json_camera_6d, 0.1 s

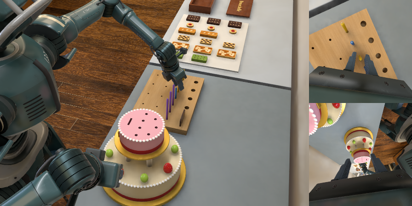R -113 155 780, 12 20 97, -98 -13 15, 60. L 104 -75 1472, 29 58 76, 56 55 -63, 26. Base. Camera 1822, 0 -75 -66
{"right": {"position": [-0.113, 0.155, 0.780], "rotation": [-0.158, 0.971, -0.178, -0.980, -0.133, 0.147], "gripper": 0.060}, "left": {"position": [0.104, -0.075, 1.472], "rotation": [0.779, -0.605, 0.164, 0.556, 0.545, -0.627], "gripper": 0.026}, "base": [0.000, 0.000, 0.000]}

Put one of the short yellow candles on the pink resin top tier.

{"right": {"position": [-0.113, 0.155, 0.780], "rotation": [-0.159, 0.971, -0.178, -0.980, -0.133, 0.150], "gripper": 0.060}, "left": {"position": [0.104, -0.076, 1.472], "rotation": [0.779, -0.605, 0.164, 0.555, 0.545, -0.628], "gripper": 0.006}, "base": [0.000, 0.000, 0.000]}
